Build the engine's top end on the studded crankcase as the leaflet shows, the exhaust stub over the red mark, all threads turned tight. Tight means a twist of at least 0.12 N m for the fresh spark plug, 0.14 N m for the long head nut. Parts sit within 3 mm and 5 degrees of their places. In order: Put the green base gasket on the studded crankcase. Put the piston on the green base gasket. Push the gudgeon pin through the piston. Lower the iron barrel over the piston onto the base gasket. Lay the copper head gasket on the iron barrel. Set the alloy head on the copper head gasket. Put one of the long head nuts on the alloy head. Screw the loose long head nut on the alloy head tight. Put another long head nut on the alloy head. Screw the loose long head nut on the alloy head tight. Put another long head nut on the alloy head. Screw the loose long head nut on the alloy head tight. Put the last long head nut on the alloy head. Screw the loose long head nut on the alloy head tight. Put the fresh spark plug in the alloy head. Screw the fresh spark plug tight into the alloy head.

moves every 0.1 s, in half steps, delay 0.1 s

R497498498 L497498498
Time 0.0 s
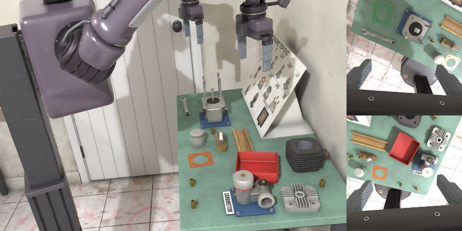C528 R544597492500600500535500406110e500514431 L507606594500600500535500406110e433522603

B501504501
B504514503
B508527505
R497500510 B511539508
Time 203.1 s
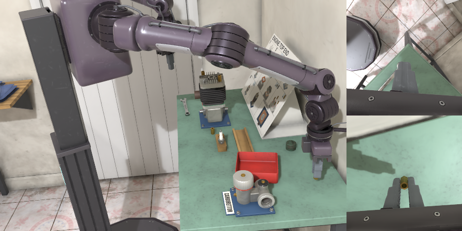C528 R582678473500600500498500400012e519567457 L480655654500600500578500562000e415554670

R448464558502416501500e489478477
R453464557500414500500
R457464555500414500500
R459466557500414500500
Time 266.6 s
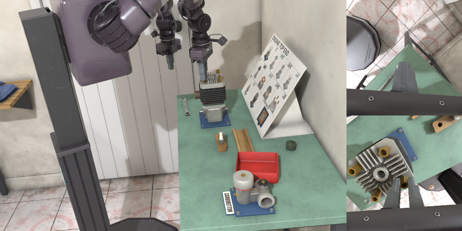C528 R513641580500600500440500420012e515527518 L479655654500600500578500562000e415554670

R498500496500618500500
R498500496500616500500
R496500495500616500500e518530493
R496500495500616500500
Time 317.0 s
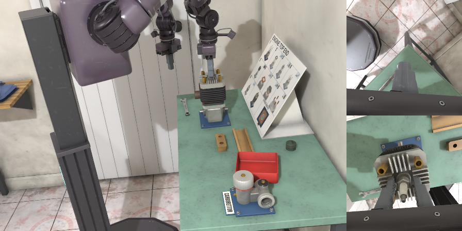C528 R521640587500600500487500401031e510525525 L479655654500600500578500562000e415554670

R500498497500500500469
R500498497500502500500
R500498497501504498500
R498498496501508498500
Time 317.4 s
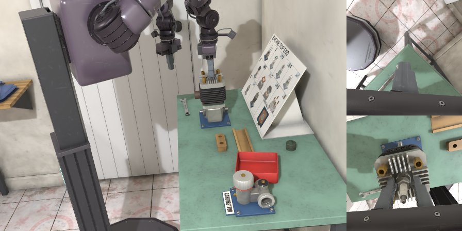C528 R521640588500600500486500401022e510525525 L479655654500600500578500562000e415554670

R496500495500516500500
R496500495500536500500
R496500495500558500500
R498500496500584500500
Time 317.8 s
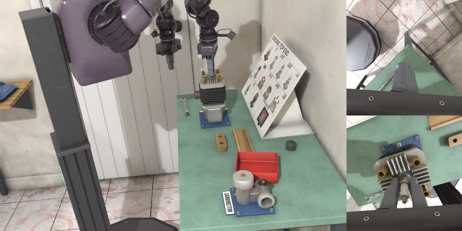C528 R521640588500600500460500408020e512527524 L480655654500600500578500562000e415554670

R498500496500606500500
R498500496500616500500
R498500496500616500500
R500500497500616500500
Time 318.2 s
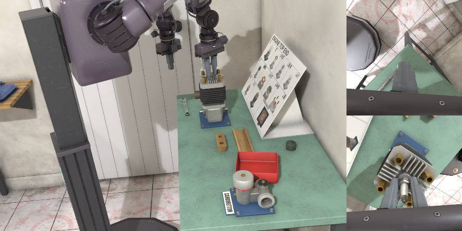C528 R521640587500600499409500458020e517534521 L479655654500600500578500562000e415554670

R500500497500618500500
R501500498501618498500
R501500498501616498500e511530498
R501500498501616498500
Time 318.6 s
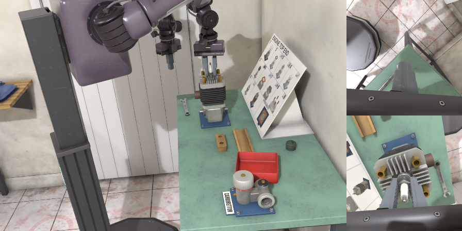C528 R520640587500600500410500544020e521542518 L479655654500600500578500562000e415554670

R502500497500618500500
R502500497500618500500e502514504
R504500495500618497500e498500506
R504500495500618497500e498500506
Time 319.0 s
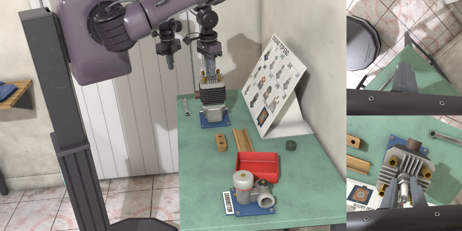C528 R520640588499600500478500598020e522545518 L479655654500600500578500562000e415554670

R504500495498616499500e497498508
R505500494498616499500e498502506
R505500494498618499500e498500506
R503500492498618499500e499502504
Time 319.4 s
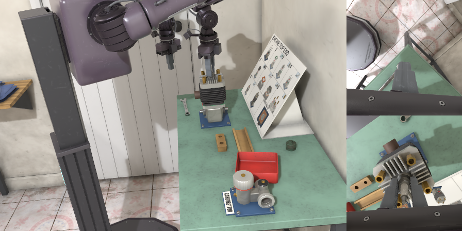C528 R520640588499600500562500579020e522545518 L479655654500600500578500562000e415554670

R503500492498618499500e498500506
R503500492498618499500e497500508
R501500491498614499500e497500508
R501500491498604499500e498502506
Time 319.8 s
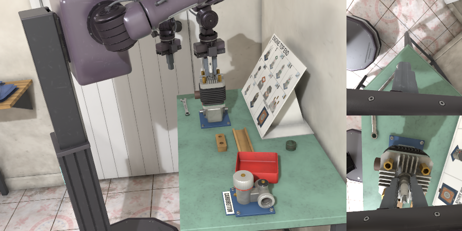C528 R521640588500600500600500501020e522545517 L479655654500600500578500562000e415554670

R501500491499590502500e497498508
R500498490499568502500
R499498492498544499500
R499498492498522499500
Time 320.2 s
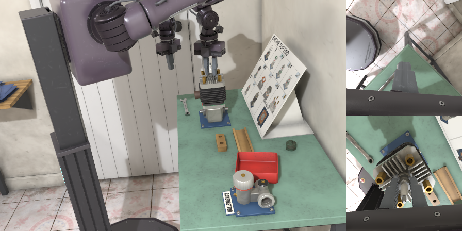C528 R521640588500600501583500444020e523546517 L479655654500600500578500562000e415554670

hold
hold
R498498496500500500500
hold
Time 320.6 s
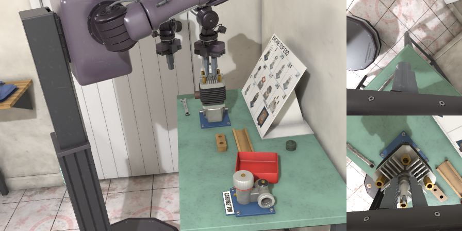C528 R521640588500600500579500439020e523546517 L480655654500600500578500562000e415554670

hold
hold
R498498496500500500500
hold
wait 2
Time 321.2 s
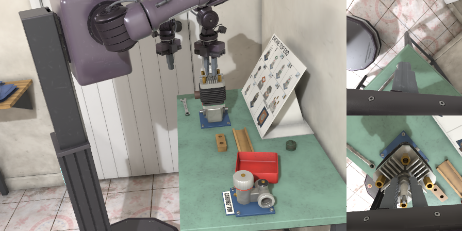C528 R521640588500600501579500438020e523546517 L480655654500600500578500562000e415554670

R498498496500498500511
R499498494500496500500
R499498492498494499500
R499498492498490499500
R498498496500484500500
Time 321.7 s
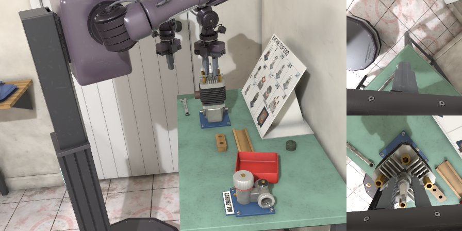C528 R521640587500600500581500441031e522546517 L479655654500600500578500562000e415554670

R498500499500466500500
R498500499500442500500
R500498497500416500500e491478509
R498498496500394500500
